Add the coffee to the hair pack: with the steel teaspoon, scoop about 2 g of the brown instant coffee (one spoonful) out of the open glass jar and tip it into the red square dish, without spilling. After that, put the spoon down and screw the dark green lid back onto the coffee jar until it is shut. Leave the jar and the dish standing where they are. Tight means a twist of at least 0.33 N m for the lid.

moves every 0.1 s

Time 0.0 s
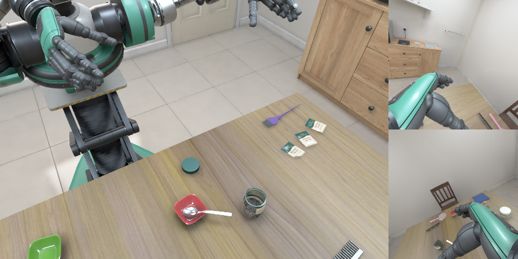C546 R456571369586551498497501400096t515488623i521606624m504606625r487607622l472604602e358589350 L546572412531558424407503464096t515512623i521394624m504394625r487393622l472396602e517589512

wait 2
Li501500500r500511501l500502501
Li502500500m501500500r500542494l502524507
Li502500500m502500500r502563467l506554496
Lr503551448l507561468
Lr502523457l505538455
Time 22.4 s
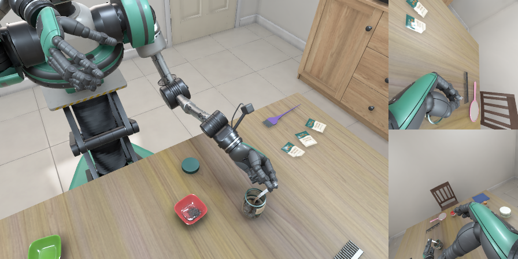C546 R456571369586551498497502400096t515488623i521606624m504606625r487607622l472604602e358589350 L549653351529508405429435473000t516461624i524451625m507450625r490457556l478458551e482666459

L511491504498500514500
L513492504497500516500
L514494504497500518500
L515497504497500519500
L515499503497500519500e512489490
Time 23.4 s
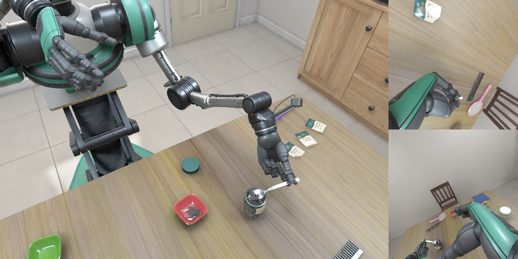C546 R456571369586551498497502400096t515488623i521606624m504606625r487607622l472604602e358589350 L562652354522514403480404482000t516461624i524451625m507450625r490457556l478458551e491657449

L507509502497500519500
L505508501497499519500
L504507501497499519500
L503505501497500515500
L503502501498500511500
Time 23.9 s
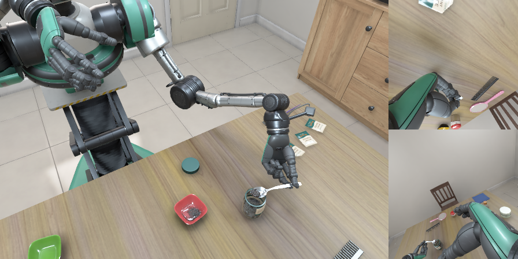C546 R456571369586551498497502400096t515488623i521606624m504606625r487607622l472604602e358589350 L565657355518514403512402488000t516461624i524451625m507450625r490457556l478458551e494652444

hold
L501499500500500502500
hold
hold
hold
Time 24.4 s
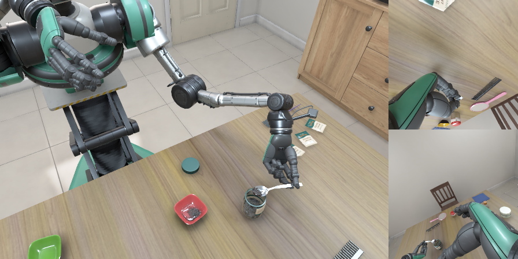C546 R456571369586551498497502400096t515488623i521606624m504606625r487607622l472604602e358589350 L566657355517515403517402488000t516461624i524451625m507450625r490457556l478458551e495651443

L500499501500500499500
L500496501500500496500
L500492500501500492500
L500488500502500487500
L500485500503500483500
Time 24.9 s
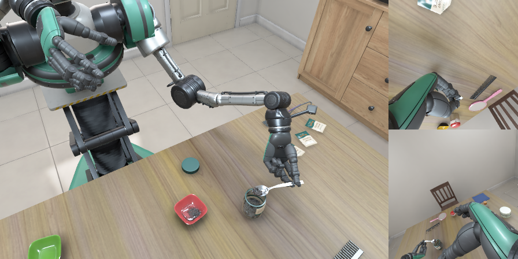C546 R456571369586551498497502400096t515488623i521606624m504606625r487607622l472604602e358589350 L566654355518514403507401487000t516461624i524451625m507450625r490457556l478458551e494652444

L498484500504500481500
L497484500504500481500e499507510
L496485500503500481500
L495486499503500480500
L493486498503500480500
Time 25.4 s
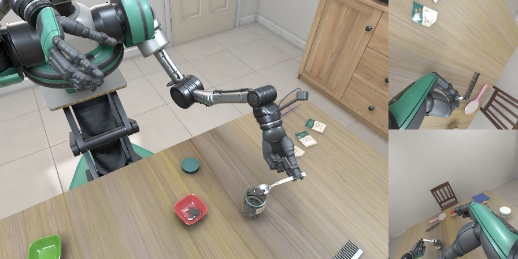C546 R456571369586551498497502400096t515488623i521606624m504606625r487607622l472604602e358589350 L564646354523513404473406481000t516461624i524451625m507450625r490457556l478458551e493656449

L492487498503500480500
L490488499503501481500
L489489499504501481500
L489489498503500481500
L488490497503500481500
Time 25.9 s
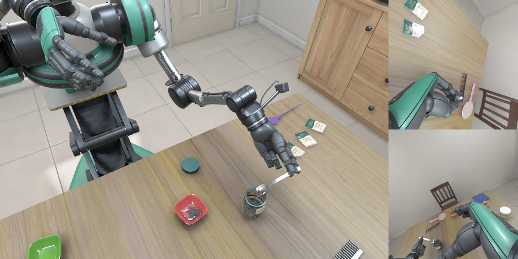C546 R456571369586551498497502400096t515488623i521606624m504606625r487607622l472604602e358589350 L559640354527510404443422476000t516461624i524451625m507450625r490457556l478458551e491659453

L486492497503500481500e497506512
L485494498503500480500
L484496498503500480500
L484497497503500481500
L483498497503500481500
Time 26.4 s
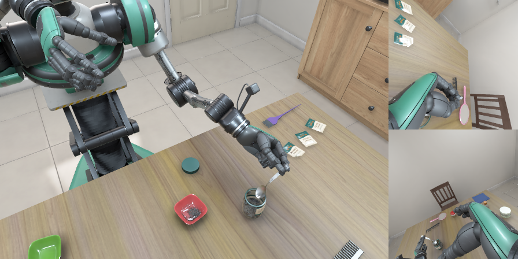C546 R456571369586551498497502400096t515488623i521606624m504606625r487607622l472604602e358589350 L552637352529506405422444472000t516461624i524451625m507450625r490457556l478458551e488663459

L483500497503500481500
L484504498503500481500e495506512
L485510499503500483500
L489518502502500488500
L494524504501501494500
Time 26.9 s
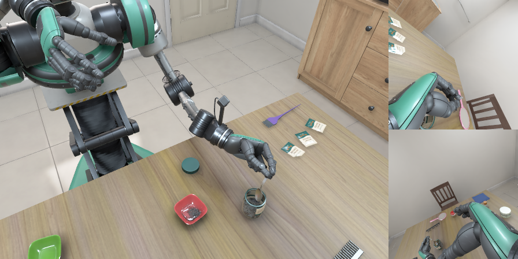C546 R456571369586551498497502400096t515488623i521606624m504606625r487607622l472604602e358589350 L544641352531502405408474469000t516461624i524451625m507450625r490457556l478458551e485666464

L498525505
L501521504499500502500e489506505
L503515503498499508500e486505497
L506510503498499514500e491503494
L507506502497500517500
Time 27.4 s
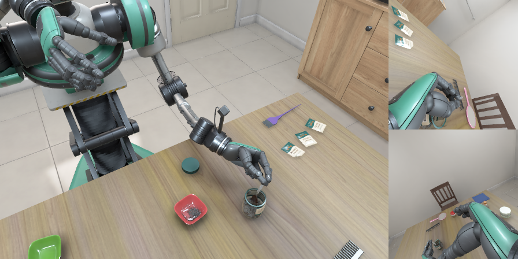C546 R456571369586551498497502400096t515488623i521606624m504606625r487607622l472604602e358589350 L545650353531503405411466470000t516461624i524451625m507450625r490457556l478458551e479669466

L507505501497500519500
L506506499497500519500
L504506497497500519500
L503503497497500516500
L504498498498500513500e506495492
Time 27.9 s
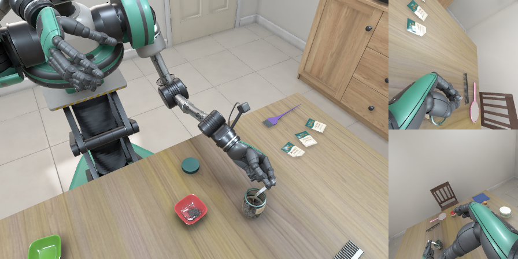C546 R456571369586551498497502400096t515488623i521606624m504606625r487607622l472604602e358589350 L548653353529507405425440473000t516461624i524451625m507450625r490457556l478458551e480668461

L507493499498500512500e510493492
L511490500498500514500
L513491501497500516500
L515494501497500518500
L515497502497500519500
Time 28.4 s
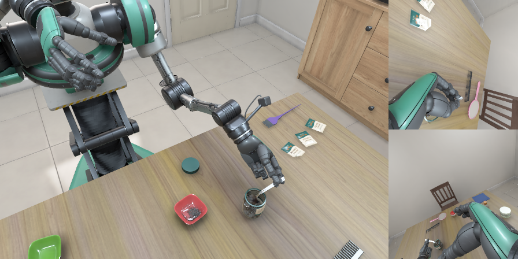C546 R456571369586551498497502400096t515488623i521606624m504606625r487607622l472604602e358589350 L553650353527510404444420476000t516461624i524451625m507450625r490457556l478458551e484664456

L516499503497500519500
L516501503497500518500
L516502503497500518500
L513504503497500518500
L511507502497500519500
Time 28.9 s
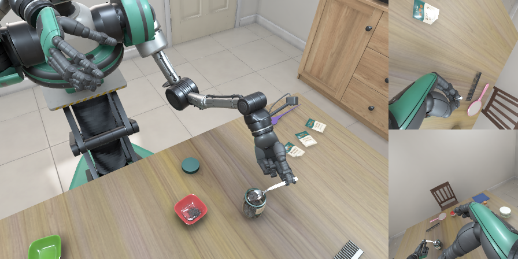C546 R456571369586551498497502400096t515488623i521606624m504606625r487607622l472604602e358589350 L561651354523513403473406481000t516461624i524451625m507450625r490457556l478458551e489659449

L508509502497500519500e510490492
L507509502497499519500e510490493
L506508502497499519500
L505507501497500519500
L504505501497500516500
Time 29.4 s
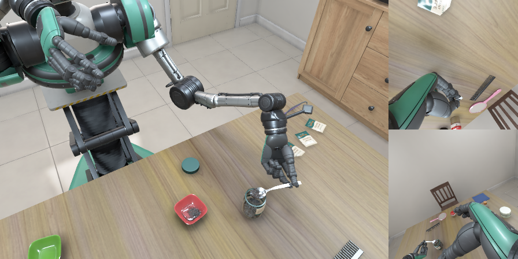C546 R456571369586551498497502400096t515488623i521606624m504606625r487607622l472604602e358589350 L565656354518514403507401487000t516461624i524451625m507450625r490457556l478458551e493653445

L503502501498500511500
L502500501499500506500
hold
L500500500
hold
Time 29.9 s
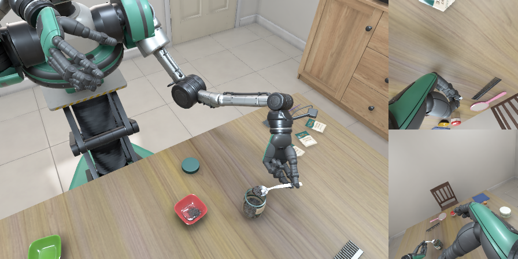C546 R456571369586551498497502400096t515488623i521606624m504606625r487607622l472604602e358589350 L566656355517514402517402489000t516461624i524451625m507450625r490457556l478458551e495651444

hold
hold
L498498501
L496497501
L491495503
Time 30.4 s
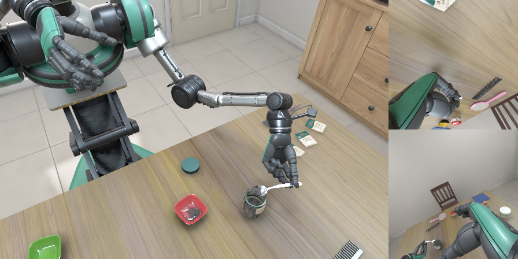C546 R456571369586551498497502400096t515488623i521606624m504606625r487607622l472604602e358589350 L565656355517514402517402489000t516461624i524451625m507450625r490457556l478458551e495652444

L487493504
L480492506500499500500
L475491508
L469492509500498500500t506465481i493519490
L465493509500498499500
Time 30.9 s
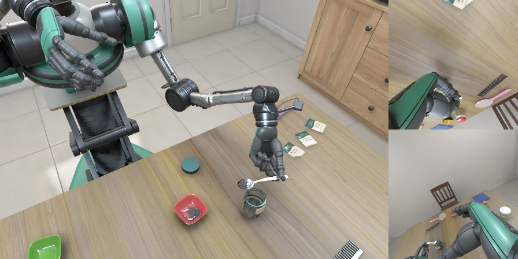C546 R456571369586551498497502400096t515488623i521606624m504606625r487607622l472604602e358589350 L554652358519514403517402489000t516461624i524451625m507450625r490457556l478458551e488658446

L462496509500498499500
L461498508500498500500
L462503504500498500500
L463507501500498500500e475514511
L466512497
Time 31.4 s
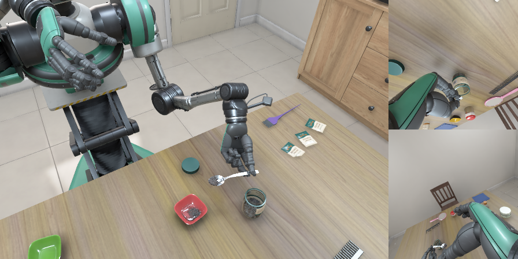C546 R456571369586551498497502400096t515488623i521606624m504606625r487607622l472604602e358589350 L537652362522514404517402489000t516461624i524451625m507450625r490457556l478458551e474666451

L469514494500499499500
L474516492501499498500
L478515491502498498500
L484511493504499496500
L489505495507499493500
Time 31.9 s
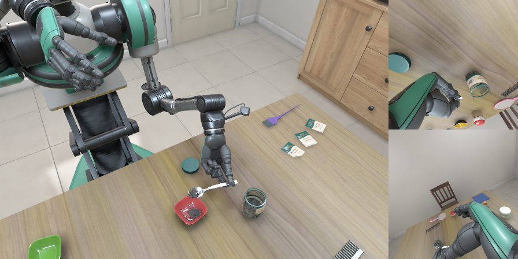C546 R456571369586551498497502400096t515488623i521606624m504606625r487607622l472604602e358589350 L522660358526516405513402487000t516461624i524451625m507450625r490457556l478458551e465670454

L494498497510499490500
L498493499512498488500
L500489500514498487500e515494493
L499488500515497487500e517492490
L498486499515496488500
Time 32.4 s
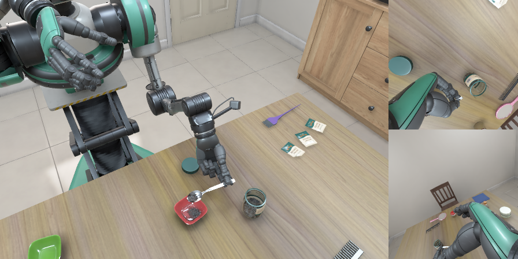C546 R456571369586551498497502400096t515488623i521606624m504606625r487607622l472604602e358589350 L521658357532528410496405469000t516461624i524451625m507450625r490457556l478458551e470667451

L497486499515496488500
L496485498514496488500
L494486498514495488500
L493486497514493488500
L492487496514492488500
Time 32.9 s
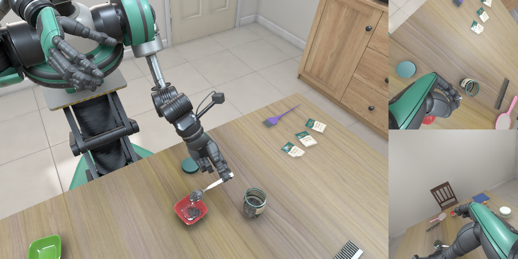C546 R456571369586551498497502400096t515488623i521606624m504606625r487607622l472604602e358589350 L519651357549542424480421443000t516461624i524451625m507450625r490457556l478458551e475662442

L491488496514492489500
L490488496514492489500e489488476
L489488495513492489500e472490474
L489490495512493489500e465491476
L491491496510494491500e473492483
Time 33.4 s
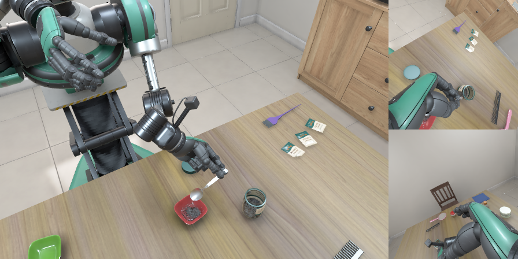C546 R456571369586551498497502400096t515488623i521606624m504606625r487607622l472604602e358589350 L515646355568547443476441423000t516461624i524451625m507450625r490457556l478458551e467656431

L494491497506496493500e484493488
L497488497501500496500e498496495
L502486497497505498500e509499501
L510483497493509499500e519502507
L519481497490512500500e527503512
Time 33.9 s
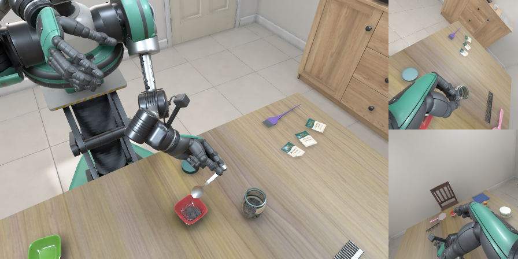C546 R456571369586551498497502400096t515488623i521606624m504606625r487607622l472604602e358589350 L515639354569542441469444423000t516461624i524451625m507450625r490457556l478458551e467654429

L530481499489515500500e532504517
L539483501488516499500e530506521
L546487502488516498500
L550491503489517498500
L552495503489517498500
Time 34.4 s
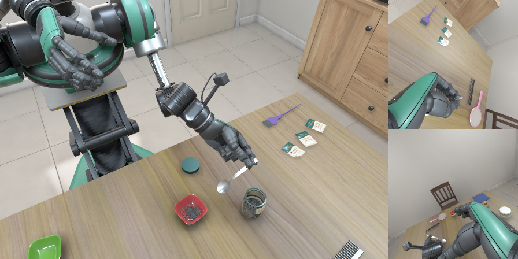C546 R456571369586551498497502400096t515488623i521606624m504606625r487607622l472604602e358589350 L532631353553528420452432444000t516461624i524451625m507450625r490457556l478458551e481657438

L551499504489516498500
L547502503490514498500
L540503503491512498500
L529503502493509499500
L519503502496506499500
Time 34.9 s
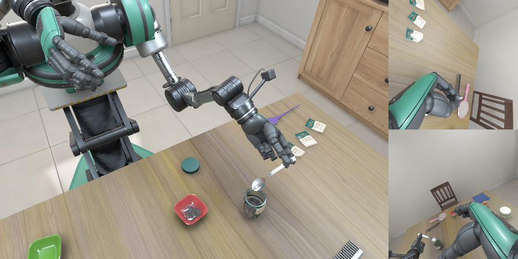C546 R456571369586551498497502400096t515488623i521606624m504606625r487607622l472604602e358589350 L554630353532512406438427470000t516461624i524451625m507450625r490457556l478458551e488658448

L509501502498503499500
L503501501
hold
L500500500
hold
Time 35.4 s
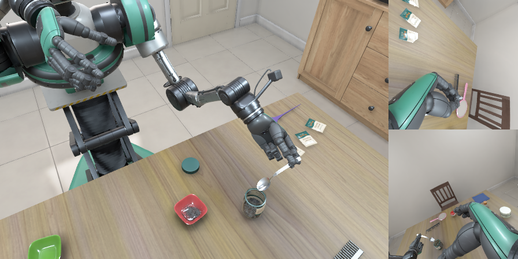C546 R456571369586551498497502400096t515488623i521606624m504606625r487607622l472604602e358589350 L557630353528509404436427475000t516461624i524451625m507450625r490457556l478458551e489658449

L497499500501500497500
L493498499501500492500
L489498498502500486500
L486497498503500483500
L484498498504500481500
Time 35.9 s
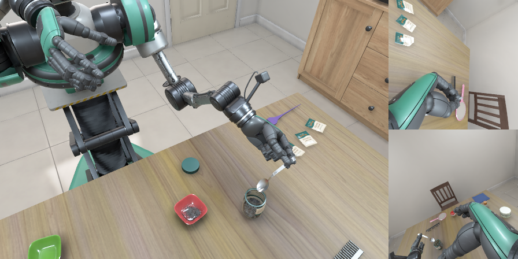C546 R456571369586551498497502400096t515488623i521606624m504606625r487607622l472604602e358589350 L553629353529507405425439473000t516461624i524451625m507450625r490457556l478458551e488661452

L484500498504500480500
L484504497503500480500
L484508497503501481500
L486518497503501484500e493508518
L489527499502500487500e492508518
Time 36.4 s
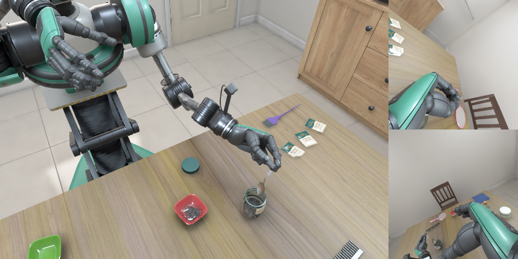C546 R456571369586551498497502400096t515488623i521606624m504606625r487607622l472604602e358589350 L546632351530503405411467470000t516461624i524451625m507450625r490457556l478458551e484665459

L493533500501500491500e490508515
L497534500e490508511
L500530500e492505507
L502523501499500503500
L504515502498500508500
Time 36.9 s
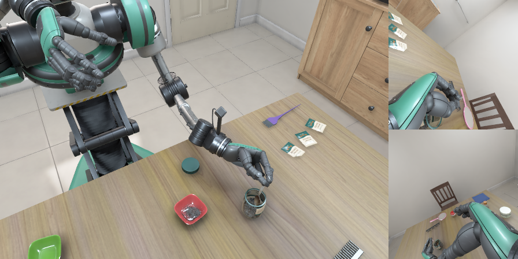C546 R456571369586551498497502400096t515488623i521606624m504606625r487607622l472604602e358589350 L544648351531501405408475470000t516461624i524451625m507450625r490457556l478458551e480668464

L506509502498500514500
L508506502497499518500
L507505501497500519500
L505506501497500519500e505497495
L502506501497500518500e504497495
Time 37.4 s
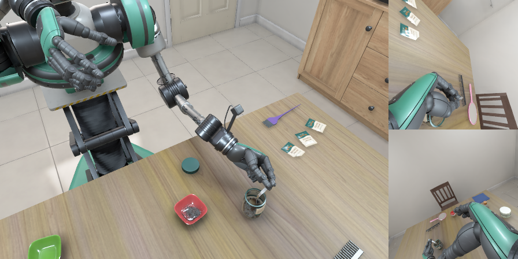C546 R456571369586551498497502400096t515488623i521606624m504606625r487607622l472604602e358589350 L547652351530505405417451472000t516461624i524451625m507450625r490457556l478458551e480667462

L502502501497500516500e503497494
L503498500498500513500
L507493501498500513500
L510491502498500514500
L513491503497500516500
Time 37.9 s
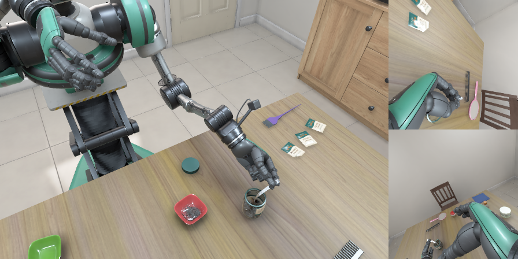C546 R456571369586551498497502400096t515488623i521606624m504606625r487607622l472604602e358589350 L549652352528508404433430474000t515461624i524451625m507450625r490457556l478458551e482665458

L514493503497500518500
L516497503497500519500
L517499503497500518500e513489489
L517501503497500518500e514489491
L516502503497500518500
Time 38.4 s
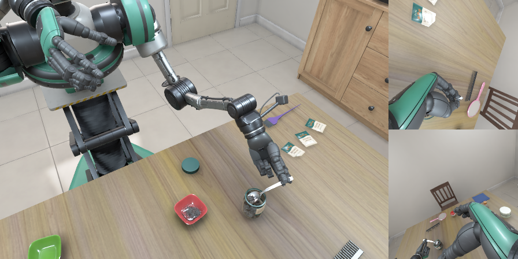C546 R456571369586551498497502400096t515488623i521606624m504606625r487607622l472604602e358589350 L557650353525511404458412479000t515461624i524451625m507450625r490457556l478458551e488661452

L514505503497500518500
L511507502497500519500
L508508502497500519500
L506509502497500519500
L506509501497499519500
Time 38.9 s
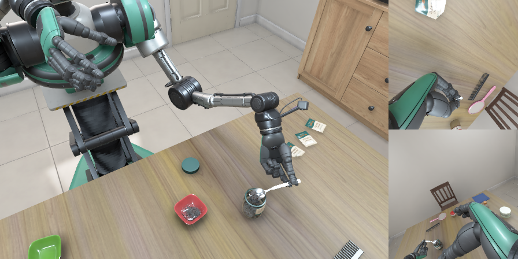C546 R456571369586551498497502400096t515488623i521606624m504606625r487607622l472604602e358589350 L564654354520514403493401485000t515461624i524451625m507450625r490457556l478458551e492656447

L505507501497499519500
L504504501497500516500
L503502501498500511500
L502500501499500506500
hold
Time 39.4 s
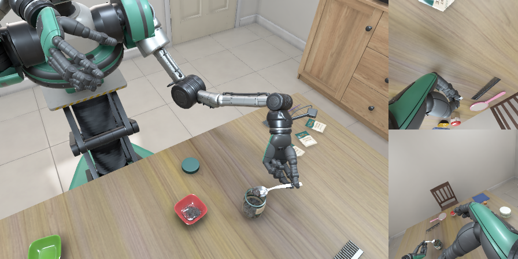C546 R456571369586551498497502400096t515488623i521606624m504606625r487607622l472604602e358589350 L566656355517514402517402489000t515461624i524451625m507450625r490457556l478458551e495651444

hold
L500500500
hold
hold
hold
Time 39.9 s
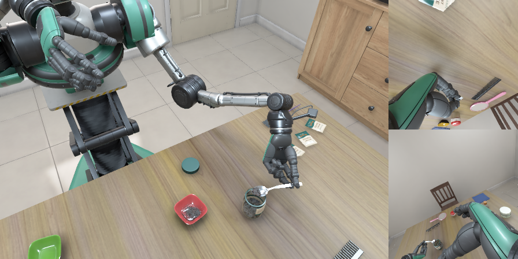C546 R456571369586551498497502400096t515488623i521606624m504606625r487607622l472604602e358589350 L566657355517514402517402489000t515461624i524451625m507450625r490457556l478458551e495651444

L498498501
L496497501
L491495502
L487494504
L480492506500499500500
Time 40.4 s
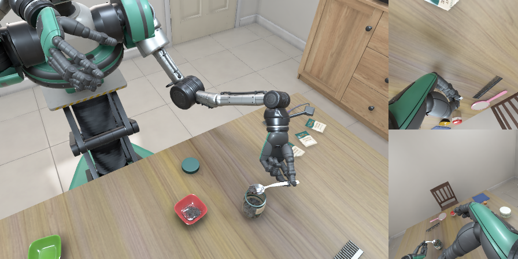C546 R456571369586551498497502400096t515488623i521606624m504606625r487607622l472604602e358589350 L563655356517514402517402489000t515461624i524451625m507450625r490457556l478458551e493653444

L475491508
L469491509500499500500
L466493509500498500500
L463495508500498499500e478517511
L461498507500498499500e477517512
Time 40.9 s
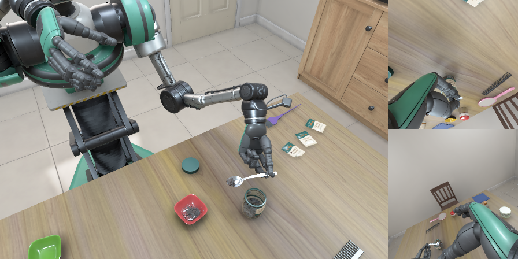C546 R456571369586551498497502400096t515488623i521606624m504606625r487607622l472604602e358589350 L547651360520514403517402489000t515461624i524451625m507450625r490457556l478458551e483661448

L461503504500498500500
L463507501500498500500
L466511497
L470513495500498499500
L473515492501499499500
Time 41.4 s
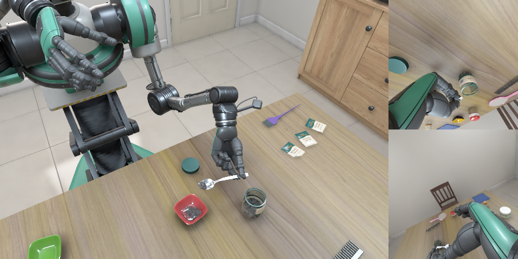C546 R456571369586551498497502400096t515488623i521606624m504606625r487607622l472604602e358589350 L529655360524514404516402489000t515461624i524451625m507450625r490457556l478458551e470668453

L477515491502499498500
L483512492504499496500
L488507494506499494500
L493500497509499491500e506499499
L497495499512499489500e512497497
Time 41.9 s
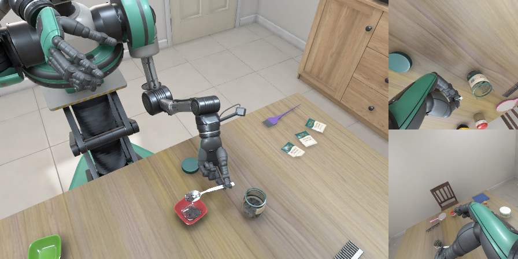C546 R456571369586551498497502400096t515488623i521606624m504606625r487607622l472604602e358589350 L521661357527520406508402481000t515461624i524451625m507450625r490457556l478458551e466669454

L499490500513498488500
L499488500514497487500
L498487499515496487500
L498486499515496488500
L496485498514496488500
